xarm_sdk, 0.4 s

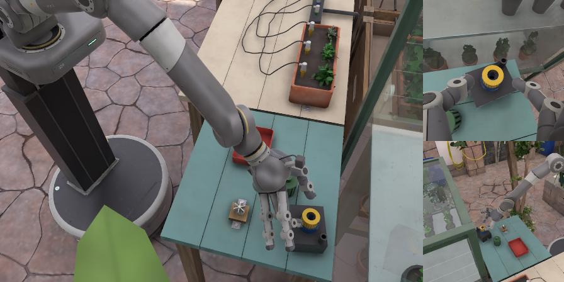R 921 -2 137, 72 0 -69, 5 -100 5, 65, tips 0 -45 175, 30 124 157, 0 43 178, -30 125 157. Camera 978 -438 947, -36 48 -80, 84 54 -5
arm.set_servo_cartesian([920.7, -2.1, 137.0, 176.2, -46.0, 5.7])
arm.set_gripper_position(364)
arm.move_thumb(0.0, -45.4, 175.3)
arm.move_index(30.3, 124.3, 156.6)
arm.move_middle(0.0, 43.1, 177.9)
arm.move_ring(-30.3, 124.9, 156.8)

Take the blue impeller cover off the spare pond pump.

arm.set_servo_cartesian([930.8, -1.2, 121.2, 176.2, -46.0, 4.2])
arm.set_gripper_position(367)
arm.move_thumb(0.0, -46.4, 175.4)
arm.move_index(30.3, 124.4, 156.5)
arm.move_middle(0.0, 43.9, 178.0)
arm.move_ring(-30.3, 124.2, 156.7)
